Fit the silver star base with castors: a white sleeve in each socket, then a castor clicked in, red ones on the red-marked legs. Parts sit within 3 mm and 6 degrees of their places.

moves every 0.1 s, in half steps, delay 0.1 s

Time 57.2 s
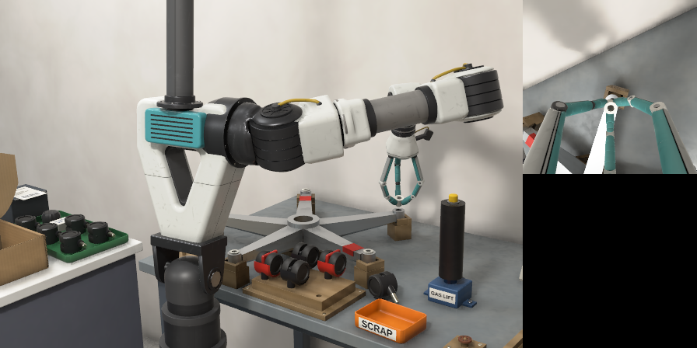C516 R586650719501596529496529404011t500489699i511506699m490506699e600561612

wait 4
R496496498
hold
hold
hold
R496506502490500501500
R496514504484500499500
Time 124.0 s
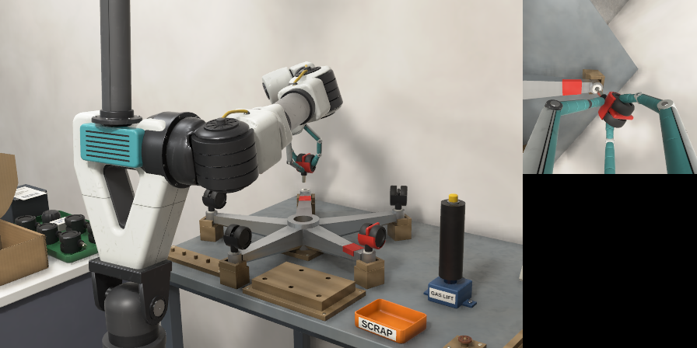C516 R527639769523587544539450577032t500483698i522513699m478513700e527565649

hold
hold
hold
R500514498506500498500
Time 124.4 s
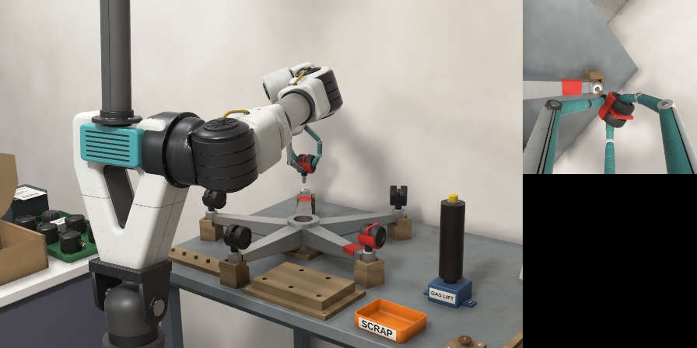C516 R527639769523587544539450577032t500483698i522513700m478513699e527565649

R500528498509500493500
R500530498
R498520498
R496510498
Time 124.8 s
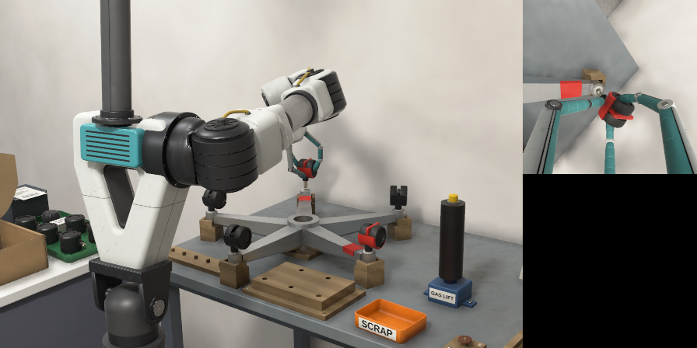C516 R528643769525584548538446575032t500483698i522513700m478513699e529566648

R498508498t500508498i465491487
R498508498
R498508498
hold
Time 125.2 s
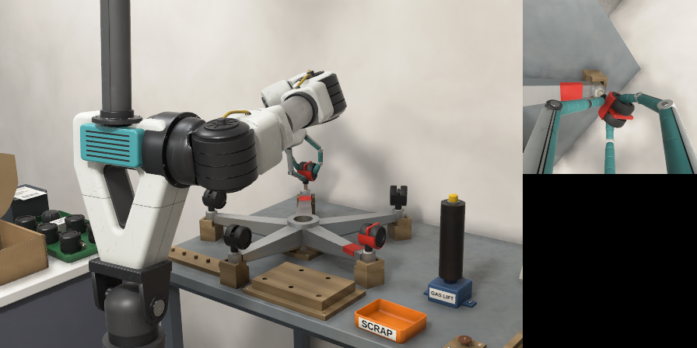C516 R528645769525584548538446575033t500483698i522513699m478513699e529567648

Rt500508498
Ri464491487
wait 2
R498510498
R498522498
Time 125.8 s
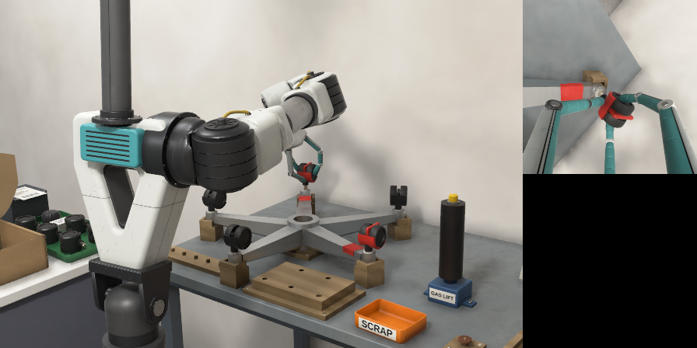C516 R528646769525584548538446575033t500483698i522513700m478513699e529568648

R498530500t500507498
R498530502m535492487
R498526502
R500528502
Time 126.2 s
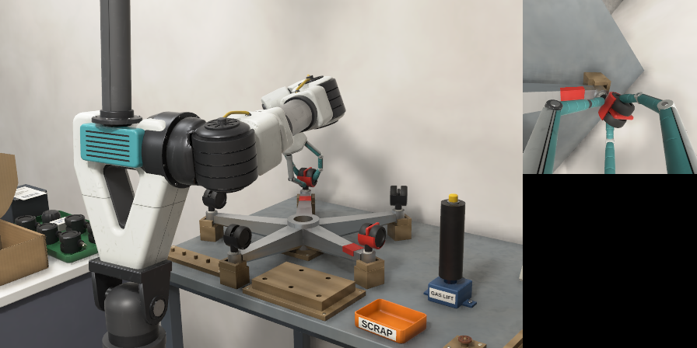C516 R528649769525584548538446575033t500483698i522513700m478513699e528570649

R500528502m536490487
R502524502
Rt500513495i471481488m530480488
hold
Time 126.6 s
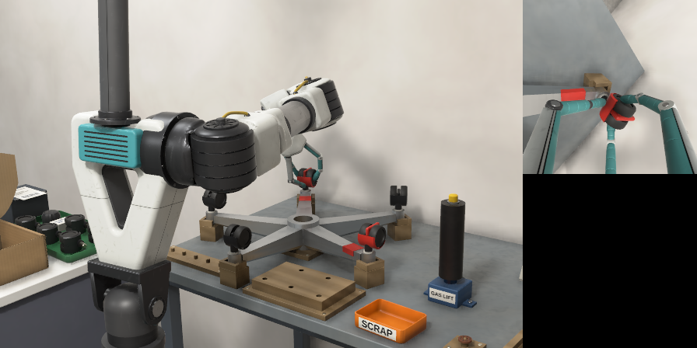C516 R528650769526584549538445574033t500485697i522515699m477516699e528571649

hold
hold
R500504502
R500492498
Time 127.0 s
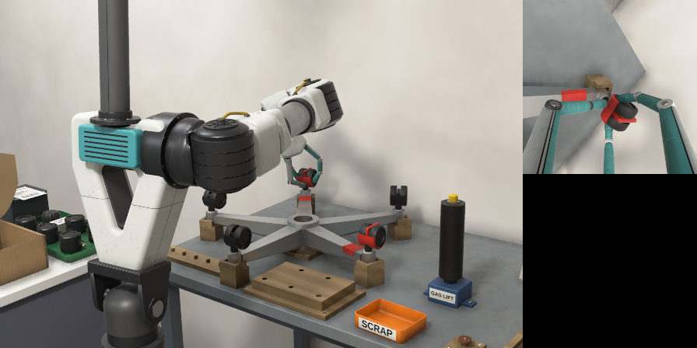C516 R527651769525584548538446575028t500488694i522510699m477511699e527572649

R498490498
Ri472487490m530486489
Rt500512497i471489490m530488490
hold
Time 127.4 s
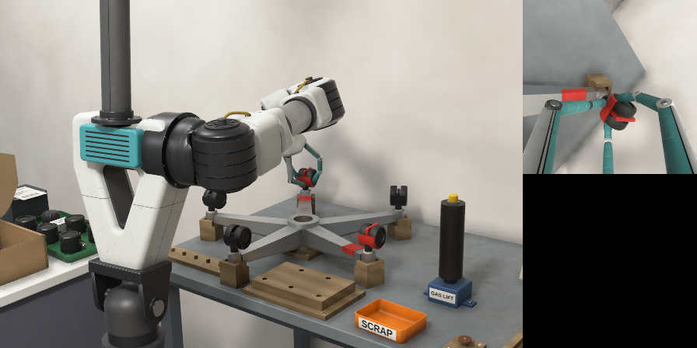C516 R527651769525584548538446575028t500487695i522508698m477509699e528571649

hold
hold
Rt500513495i472489490
hold
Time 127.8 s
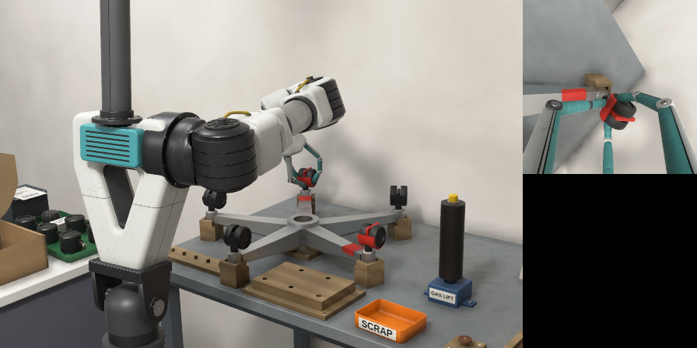C516 R527650769525584548538446575028t500487696i522508699m477509699e528570649

R498494500
hold
hold
Rt500512496i475492492m525491492
Rt500505498i490497497m511496497
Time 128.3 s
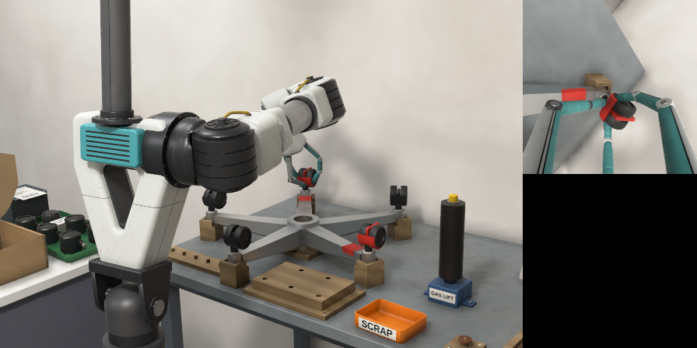C516 R528650769525584548538446575028t500486696i522508698m477508699e528570649

Rt500499500i501500500m500501500
Ri501501500m499501500
Rt500499500i501501500m499501500
Rt500499500i501502500m499502500
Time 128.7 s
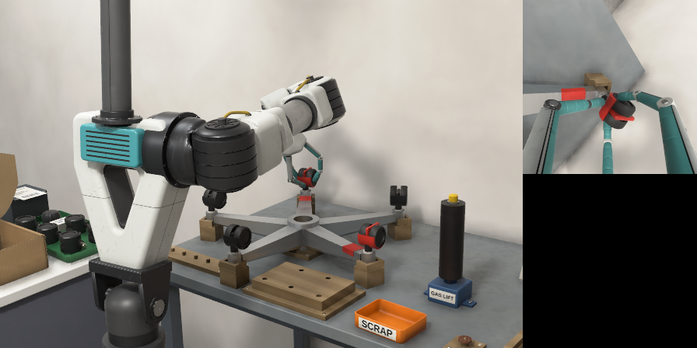C516 R528650769525584548538446575033t500484696i524508699m475509699e528570649

Rt500496500i503503500m497503500
Rt500484502i508507501m492508500
Rt500477502i511510500m489510500
Rt500477502i514512500m487511500
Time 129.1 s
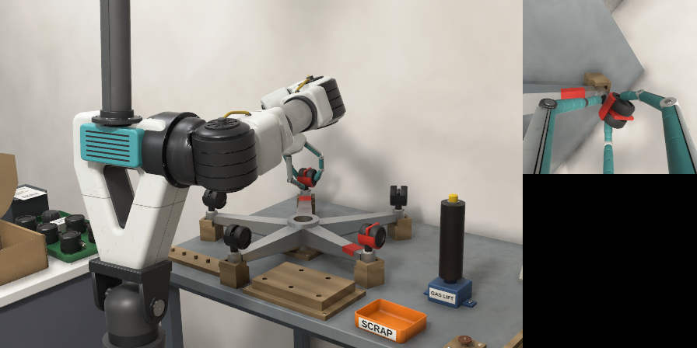C516 R528650769525584548538446575050t500472698i530513699m470515699e528570649

Ri509508500
Rt500494501m496503500
R498496496m499501500
R493486491
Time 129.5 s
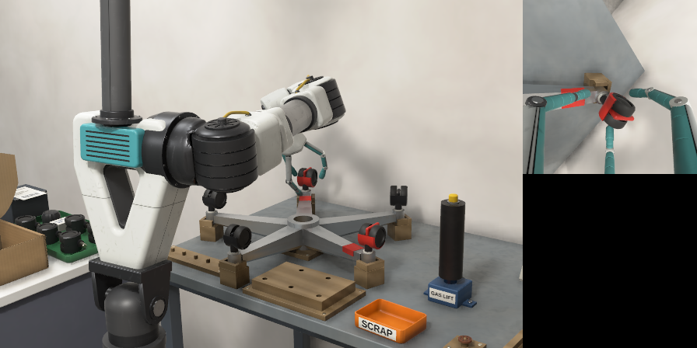C516 R528650769525584548538446575080t500454699i541523699m460523699e528570649

R491472483
R484456475
R482446469
R479436464508500495500
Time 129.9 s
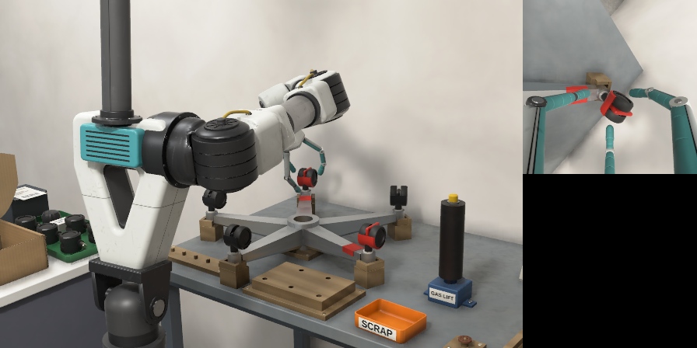C516 R526645766526584548538446575080t500453699i541523699m460523699e531567647

R474432456515500493500
R470422446525500486500
R463412439531500484500
R465412439531500484500
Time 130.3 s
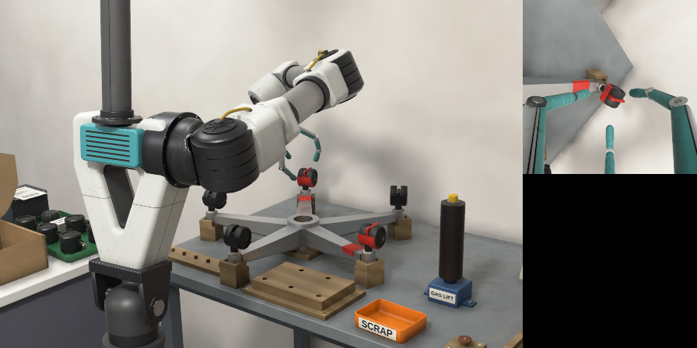C516 R523633759530577557535436569080t500453699i541523699m460523699e537556641

R468422446527500486500
R479448464517500491500
R488472481510500495500
hold
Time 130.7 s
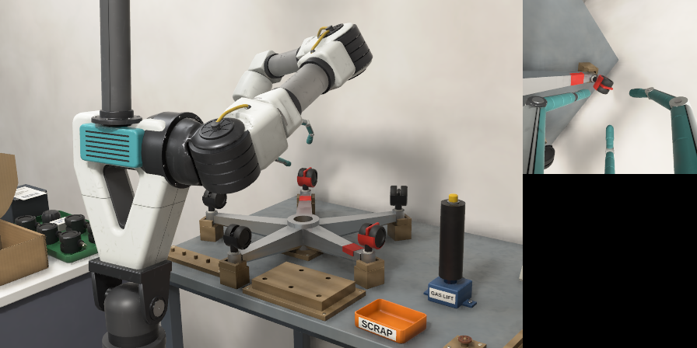C516 R518620751535565567529424558080t500453699i541523699m460523699e540542634

R498496498
hold
hold
hold
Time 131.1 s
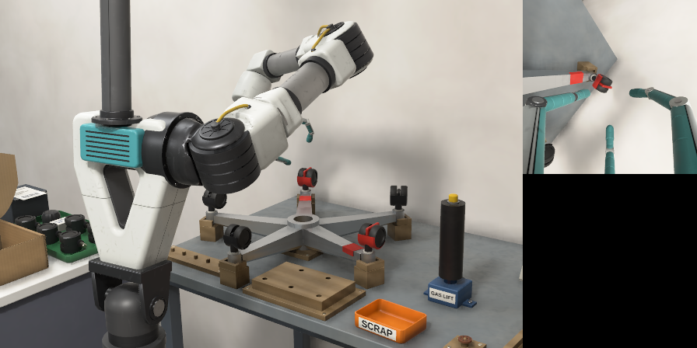C516 R518620751535564568529423557080t500453699i541523699m460523699e540541633

hold
hold
hold
hold
